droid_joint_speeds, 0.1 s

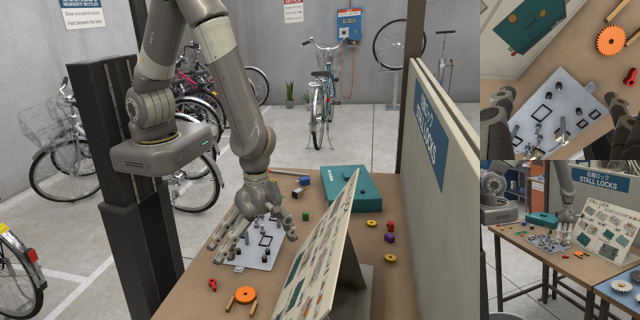R joints 17 31 2 130 -8 22 114, 443 -106 65, 0 0 -100, -67 -74 0, 147, tips 0 -85 178, 30 125 157, 0 86 180, -30 125 157. Torso joints 852. Base. Camera 785 -759 599, -47 80 -38, 88 47 -10

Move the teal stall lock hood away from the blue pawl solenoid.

[0.00, 0.00, 0.00, 0.00, 0.00, 0.00, 0.00, 0.00, 0.000, 0.000, 0.000, 0.000, 0.000, 0.000, 0.000, 0.000, 0.000, 0.000, 0.000, 0.000, 0.000, 0.000, 0.000, 0.00]
